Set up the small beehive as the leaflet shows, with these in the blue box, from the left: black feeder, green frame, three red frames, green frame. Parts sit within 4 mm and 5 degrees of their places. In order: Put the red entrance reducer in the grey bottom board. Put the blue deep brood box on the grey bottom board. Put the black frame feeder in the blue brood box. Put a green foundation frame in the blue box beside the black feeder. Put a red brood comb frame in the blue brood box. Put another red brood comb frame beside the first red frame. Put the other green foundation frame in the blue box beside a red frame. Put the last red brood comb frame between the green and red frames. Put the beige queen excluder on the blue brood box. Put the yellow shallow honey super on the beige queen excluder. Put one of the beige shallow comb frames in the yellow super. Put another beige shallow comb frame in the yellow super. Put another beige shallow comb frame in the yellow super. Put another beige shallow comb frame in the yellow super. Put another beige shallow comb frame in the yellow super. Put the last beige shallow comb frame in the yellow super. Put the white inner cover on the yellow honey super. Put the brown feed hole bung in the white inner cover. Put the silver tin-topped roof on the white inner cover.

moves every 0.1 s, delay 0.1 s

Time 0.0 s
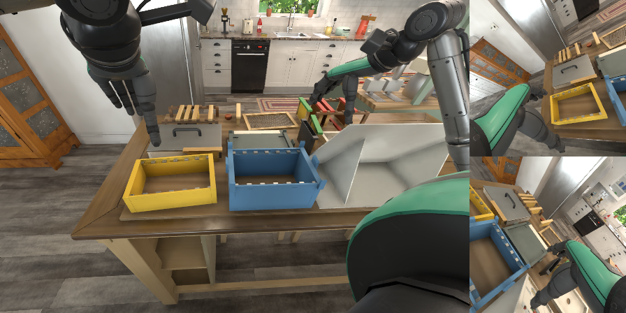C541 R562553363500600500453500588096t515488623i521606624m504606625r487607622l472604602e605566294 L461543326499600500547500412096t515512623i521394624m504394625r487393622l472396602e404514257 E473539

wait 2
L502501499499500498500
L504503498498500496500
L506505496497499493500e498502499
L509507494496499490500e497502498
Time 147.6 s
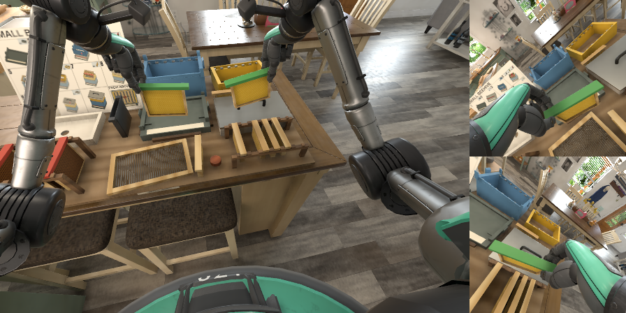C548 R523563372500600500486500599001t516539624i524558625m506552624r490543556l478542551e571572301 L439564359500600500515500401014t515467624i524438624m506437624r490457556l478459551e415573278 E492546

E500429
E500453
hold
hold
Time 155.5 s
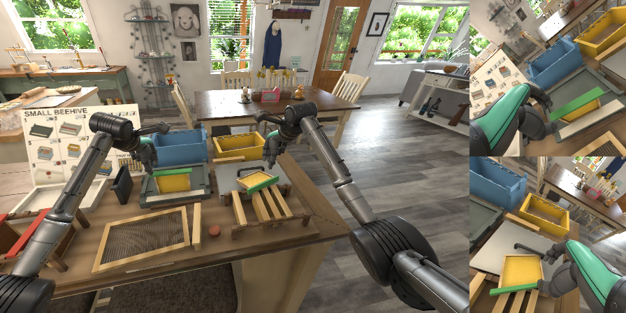C534 R530590385485598484492515599040t515520624i523574625m506574625r490540566l479539560e568577298 L433586372502600502521502402031t514476624i523430626m507430625r490460566l479461560e418580275 E492532

R500498500 L503462487
L502470489
L502481493
L501491497
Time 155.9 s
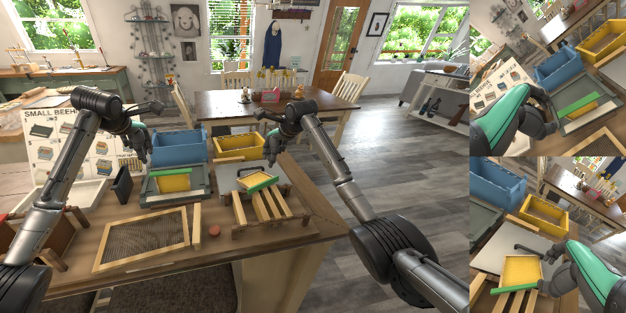C534 R530589385485598484492515599040t515520624i523574625m506574625r490540566l479539560e568577299 L434573367502600502521502402031t514476624i523430626m507430625r490460566l479461560e417576277 E492532

hold
hold
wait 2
Rt500496500i500505501m500496498
Rt500487501i498515502m499483487
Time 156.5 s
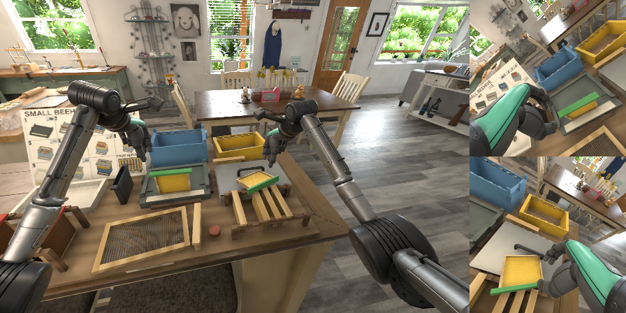C534 R530590385485598484492515599040t515519624i523575625m506574625r490540566l479539560e568577299 L434572367502600502521502402031t514476624i523430626m507430625r490460566l479461560e417576278 E492532

Rt500476501i495522501m499470467
Rt500473499i495526498m500475458
Rt500480497i494518496m501487464
Ri496509497m501498484
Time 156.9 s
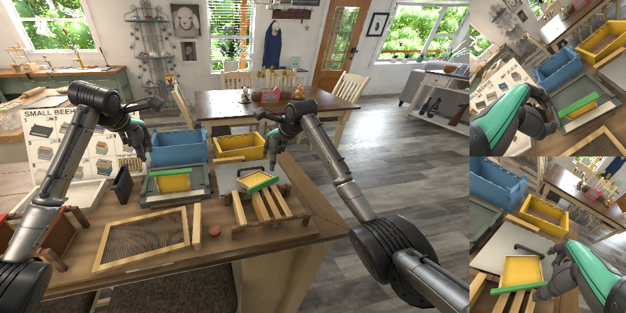C534 R530590385485598484492515599067t515492624i518603625m506544583r490540566l479539560e568577299 L434572367502600502521502402031t514476624i523430626m507430625r490460566l479461560e417576278 E492532

Rm501499493
Rm500500496
hold
hold
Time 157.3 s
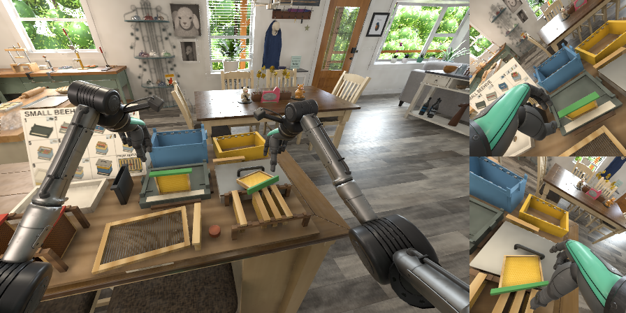C534 R530590385485598484492515599072t515488623i515605624m506544574r490540566l479539560e568577299 L434572367502600502521502402031t514476624i523430626m507430625r490460566l479461560e417576278 E492532

hold
Lt500502500i500497500m500499500
Lt500511502i500487502m499492501r500501506l501500502
Lt500523502i499476502m499480502r499495532l502503517
Lt501530500i498473500m498475502r497465553l498485542
Lt501526497i498478496m498473499r498435547l493452545
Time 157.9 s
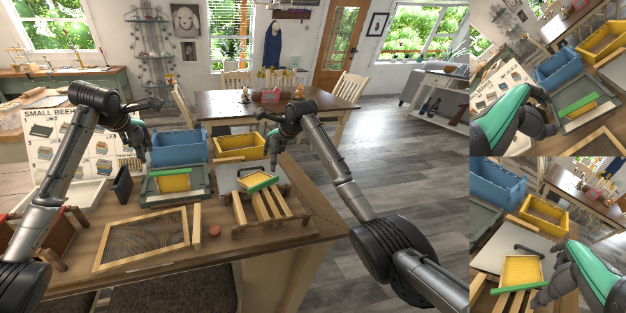C534 R530590385485598484492515599072t515488623i515605624m506544574r490540566l479539560e568577299 L434572367502600502521502402063t514492626i523411628m506417627r489461585l480464569e417576278 E492532

Li498487497m498481498r499438524l491437526
Lt500507498r500468504l494452504
Lr500487498l499474493
hold
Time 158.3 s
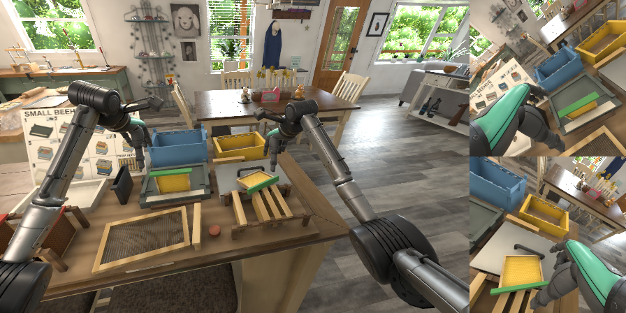C534 R530590385485598484492515599072t515488623i515605624m506544574r490540566l479539560e568577299 L434572367502600502521502402096t515512623i521395624m504394626r488398622l471403606e417576278 E492532

hold
hold
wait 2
Rt500503501i500498501 Lt500497501i500502501m500501500r500501500
R502500500499497500500t500511502i500487502 Lt500489502i500511502m500506500r500507500l500504502
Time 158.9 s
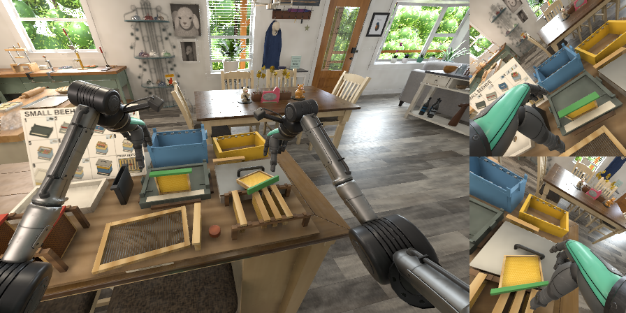C534 R530590385485598484492515599072t515488623i515605624m506544574r490540566l479539560e568577299 L434572367502600502521502402096t515512623i521394624m504394625r488393621l472396602e417576278 E492532

R504501501498493500500t500516502i500482502 Lt500484502i500517502m500512500r500512500l500509504
R507503502497489500500t500514501 Lt500486501m500512500r500513500l500508504
R509504503497486501500t500510500i500489500 Lt500490500i500510500m500512500r500513500
R510504504497484501500t500508499i500489499 Lt500492500i500509500m500512500r500513500l500506503
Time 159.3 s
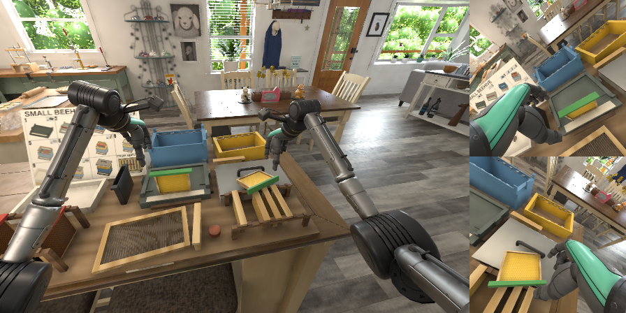C534 R532591385488597478477519595046t515504625i515587626m506544574r490540566l479539560e569574300 L434572367502600502521502402071t515495625i521411626m504407625r488408621l472404606e417576278 E492532

R510504503497484500500t500510500i500489500 Lt500490500i500510500m500512500r500512500l501510503
R510504503497484500500t500510500i500489500 Lt500490500i500510500m500512500r500512500l501515502
R510504503497485500500t500511500i500488500 Lt500491500i500504500m500511500r500505500l500511501
R508503502497486500500t500509500i500489500 Li500505500m500505500r500505500l500509500
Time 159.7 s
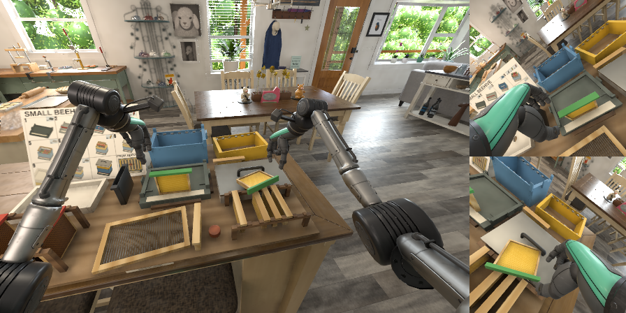C534 R537593387494596471455523586027t515516625i515573626m506544574r490540566l479539560e569569303 L434572367502600502521502402047t515484625i521423626m504422626r488422621l473419609e417576278 E492532

R506503502497488500500t500509500i500495500 Lt500498500m500504500r500503500l500504500
R504506501498493500500 Lt500499499i500504499
R502508500t501510498i501489497m500500499r500500499l500500499 Lt500491498i500506499m500504499
R501507500t500502500i500498500m500500501r500501500l500501500 Lt500499500i500500499m500501500
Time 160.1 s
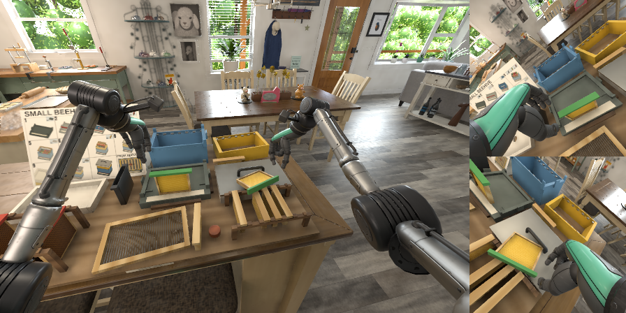C534 R538595387497595468445525579015t516525625i516566625m506544574r490540566l479539560e568565305 L434572367502600502521502402039t515480624i521427625m504426625r488425621l473423609e417576278 E492532

Rt500504499i500497499 Li500499500
Rt501515496i502488496m500500498r500501499l500500498
Rt499501500i499502500m500499500r500500501l500499500 Lm500499500
Rt500504499i500497499m500500499r500499500
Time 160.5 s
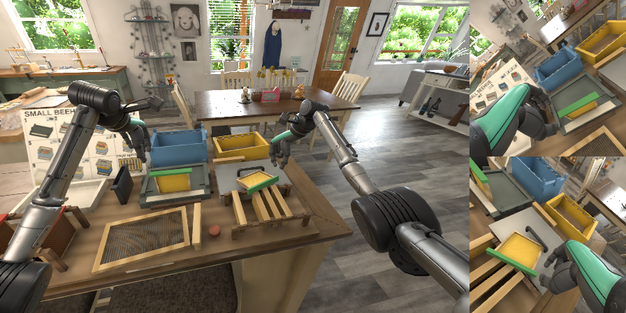C534 R539596387497595468445525580000t516536622i517556622m506544573r490541565l479539558e568566305 L434572367502600502521502402039t515481625i521426625m504426625r488425621l473423609e417576278 E492532

Rt499492502i498510503m500500501l500500501
hold
Rm500500501
hold
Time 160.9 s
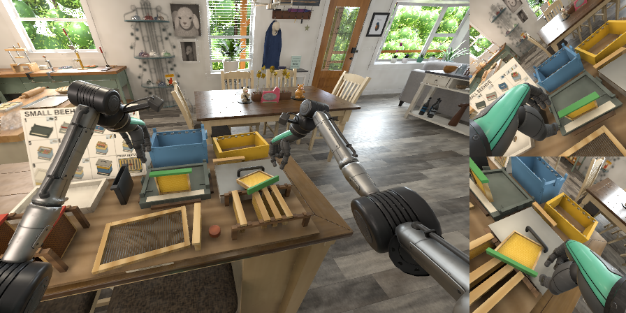C534 R539596387497595468445525580011t515528624i515565625m506544574r490540566l478539559e568566305 L434572367502600502521502402040t515481625i521426625m504425625r488425621l473423609e417576278 E492532

hold
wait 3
R500506497501500501500
R499512494
R499514493
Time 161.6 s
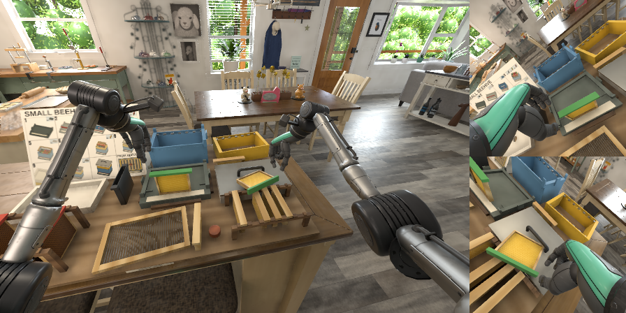C534 R538599386496595469445524580011t515528624i515565625m506544574r490540566l478539559e569569303 L434572367502600502521502402040t515481625i521426625m504425625r488425621l473423609e417576278 E492532

R499512494
R500512495
R500512496
R500511496
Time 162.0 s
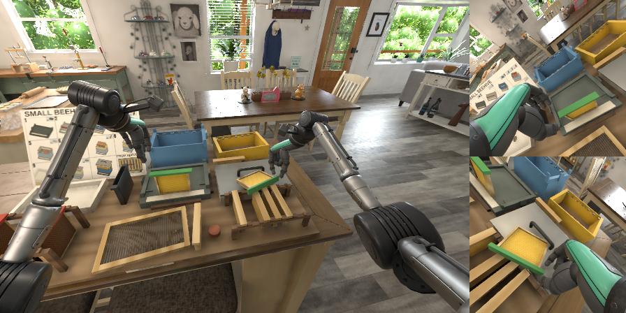C534 R538604384496595469445524580011t515528624i515565625m506544574r490540566l478539559e570573301 L434572367502600502521502402040t515481625i521426625m504425625r488425621l473423609e417576278 E492532

R500508497
R500504498
hold
hold
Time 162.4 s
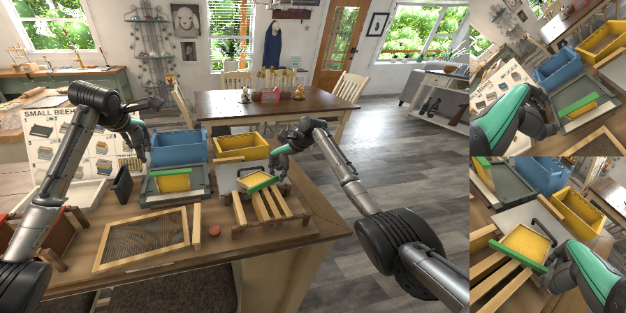C534 R538606383496595469445524580011t515528624i515565625m506544574r490540566l478539559e571574300 L434572367502600502521502402040t515481625i521426625m504425625r488425621l473423609e417576278 E492532

Rt500505500i500495500
hold
Ri500495500
Rt500504500i501494500
Rt500503500i501495500
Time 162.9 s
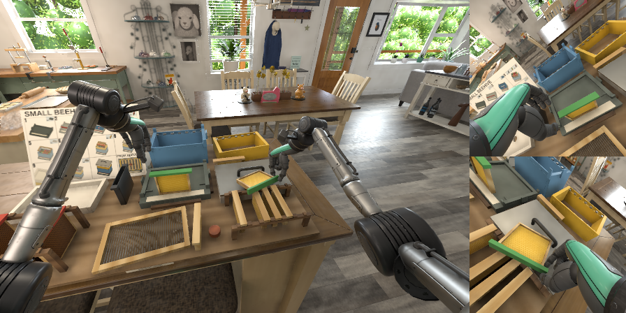C534 R538606383496595469445524580003t515533624i516560626m506544574r490540566l478539559e570574300 L434572367502600502521502402040t515481625i521426625m504425625r488425621l473423609e417576278 E492532

Rt500503500i501494500
Rt500504500i501494500
Rt500504499i500495498
Rt501513495i502487494m500500497r500501498l501500498
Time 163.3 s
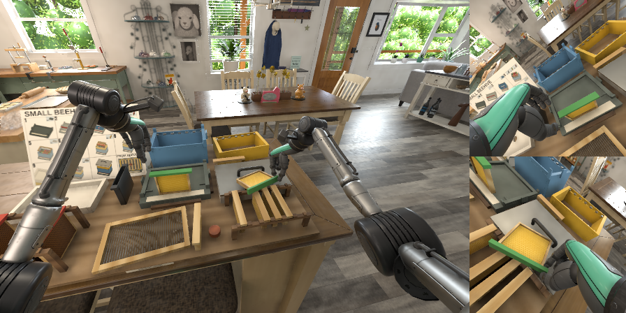C534 R538606383496595469445524580000t515535625i516555626m506544574r490540566l478539559e571574300 L434572367502600502521502402040t515481625i521426625m504425625r488425621l473423609e417576278 E492532

Rt502522491i504479489r500500497
Rt502523490i504478489m500500497l501501497
Rm500500497r500500497
Ri504478490m500500497r500500497l501500498
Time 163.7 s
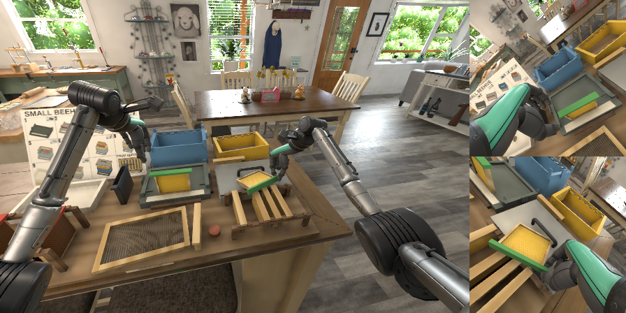C534 R538606383496595469445524580000t515537624i517555625m506544571r490540563l479540557e570574300 L434572367502600502521502402040t515481625i521426625m504425625r488425621l473423609e417576278 E492532

Rm500500497l500500498
Rt503521491i503477489m500500497r500500497l500500498
R501499498
R503498496m500500497r500501497l500501498
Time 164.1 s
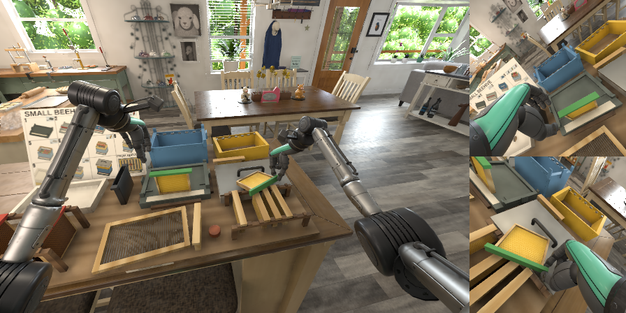C534 R538606383496595469445524580000t515537623i517555625m506544567r490540559l479540554e571574300 L434572367502600502521502402040t515481625i521426625m504425625r488425621l473423609e417576278 E492532

R504497494
R505496492500499500500m500500497l500501498
R506495491r499501498l500501498
R506495491
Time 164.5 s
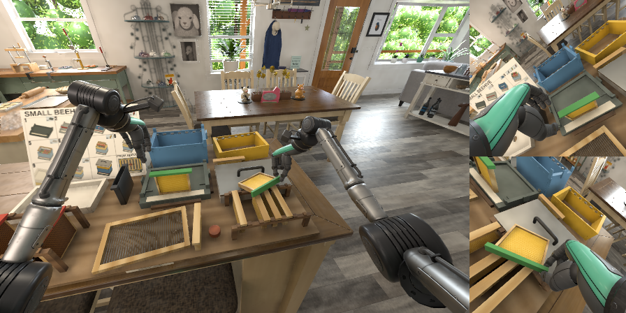C534 R541605380497595469444524580000t515537623i517555625m506544564r490541557l478541552e573576298 L434572367502600502521502402040t515481625i521426625m504425625r488425621l473423609e417576278 E492532

R505493492t503521492m500501498r499501499
R503488495
R502485497r500502500
R501483498
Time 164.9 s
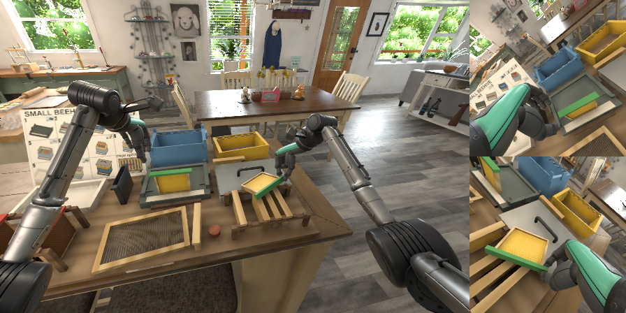C534 R542600377497595469444524580000t515537624i517555625m506545562r490542556l478542551e575577297 L434572367502600502521502402040t515481625i521426625m504425625r488425621l473423609e417576278 E492532

R501484498500500501500
R501486498
R501490499
hold
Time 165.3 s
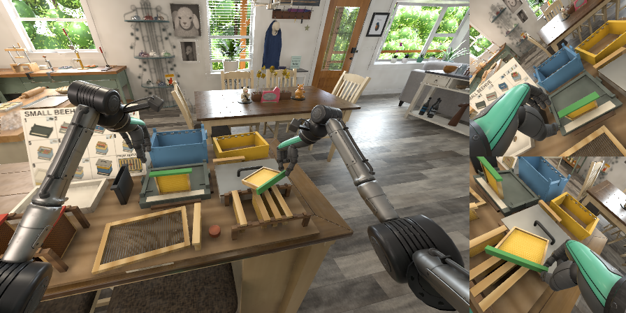C534 R543595377496595469444523580000t515537624i517555625m506545562r490543556l478542551e576575298 L434572367502600502521502402040t515481625i521426625m504425625r488425621l473423609e417576278 E492532

hold
hold
hold
hold
R492495499500502500500t504521491 L507500497504500501500t500497499m500501500r500503500l500503500
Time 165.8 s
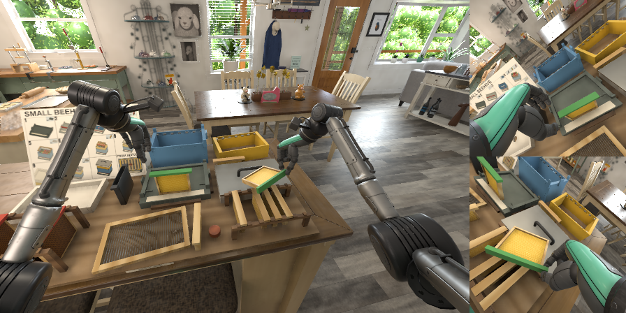C534 R543595377496595469444523580000t515537624i517555625m506545562r490543556l478542551e576575298 L434572367502600502521502402040t515481625i521426625m504425625r488425621l473423609e417576278 E492532

R484490499499504500500 L515500494508499502500t500491499i500503500m500502500
R478486499499505500500 L522500492512498503500t500497500i500502500r500502500l500501500
R475484500499506500500 L527501492514498504500t500495500i500502500r500501500l500501500
R473485499498506500500 L529502491515498504500t500503500m500502500
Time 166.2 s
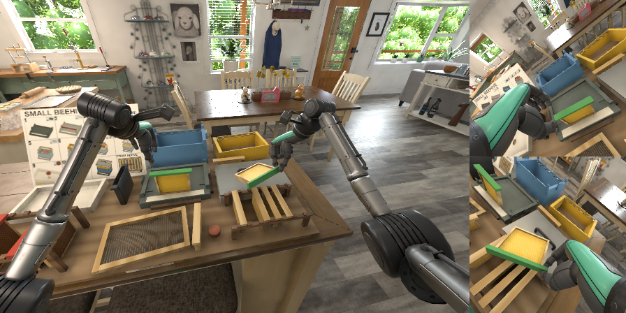C534 R534589377494595468450525583000t515537623i517555625m506545562r490543556l478542551e572574300 L442573365497598519523519405033t515475624i521428625m504427625r488427621l473425609e418582273 E492532

R474485500498506500500 L530502491516497505500
R474484500499506500500 L530502491516497505500m500501500
R474484499499506500500 L530502491515498504500e504512489
R474485499498507500500 L530503491515498504500
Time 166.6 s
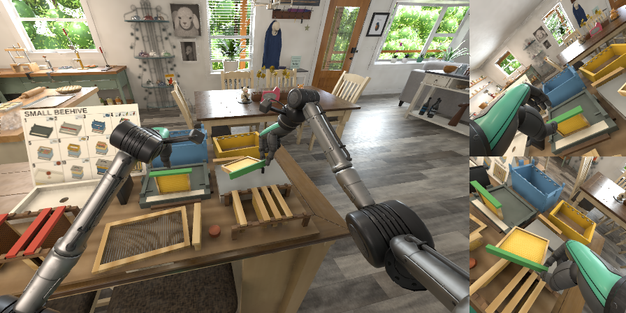C534 R522583376491594466458527587000t515537623i517555625m506545562r490543556l478542551e565571303 L455573362489591541524542413034t515478624i521428625m504429625r488428621l473426609e421589267 E492532

R476485500498506500500 L529503491516497505500
R481488500499504500500 L530503491516497505500
R487492500500503500500 L530503491515498505500
R494496499 L530503492515498504500
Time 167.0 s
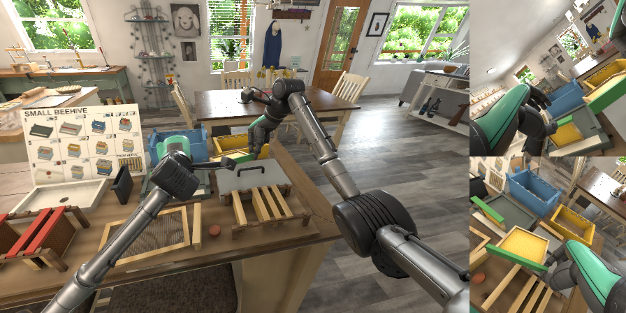C534 R514578376489593465464529589000t516537623i517555625m506545562r490543556l478542551e560568305 L468574359481577561523563426034t515478624i521429625m504429625r488428621l473426609e425594263 E492532

L530503492516498504500
L530503492516497505500e512505498
R500500500 L530503492516497505500e513503501
L530503492516497505500e515503501
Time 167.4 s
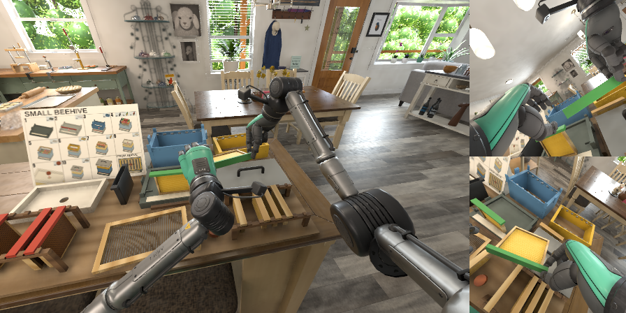C534 R514578376489593465465529589000t516537623i517555625m506545562r490543556l478542551e559568305 L481575356473559576521581445034t515478624i521429625m504429625r488428621l473426609e430596262 E492532

L529503492515498504500e517502502
L527503493514498504500e516501503
L524503494513498504500
Rt505521492 L519502495510499503500
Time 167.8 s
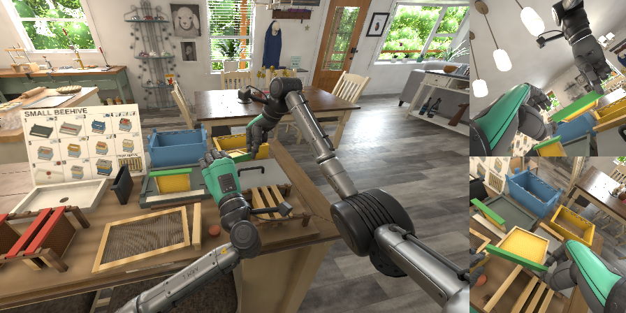C534 R514578376489593465465529589000t516537623i517555625m506545562r490543556l478542551e559568305 L492575354468539586516592464034t515478624i521429625m504429625r488428621l473426609e438597264 E492532

L512501497506499502500
L505501498503499501500
hold
L500500500
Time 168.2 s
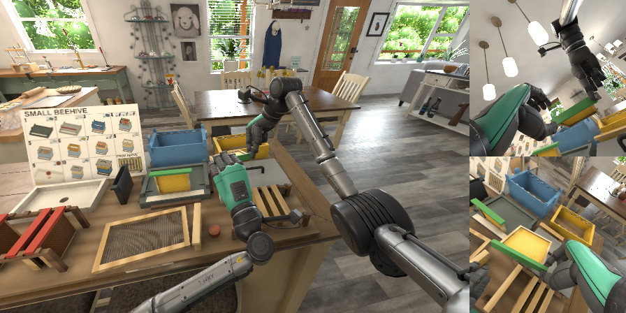C534 R514578376489593465465529589000t517537624i517555625m506545562r490543556l478542551e559568305 L496575353466533588515594470034t515478624i521429625m504429625r488428621l473426609e440597264 E492532

hold
L500499500
hold
hold
hold
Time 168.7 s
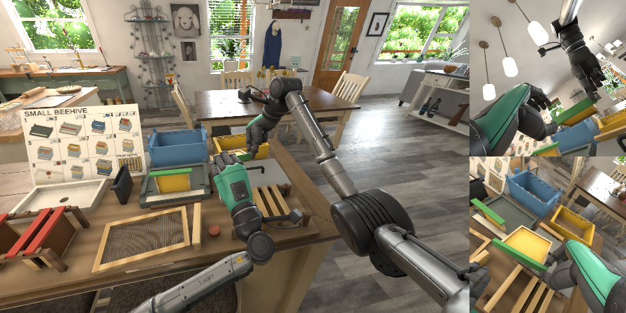C534 R514578376489593465465529589000t517537624i517555625m506545562r490543556l478542551e559568305 L496575353466533588515594470034t515478624i521429625m504429625r488428621l473426609e440597264 E492532

Rt502521491 L495502506500504499500
L491504512499508498500
L488505516499510497500
L487505517499510496500
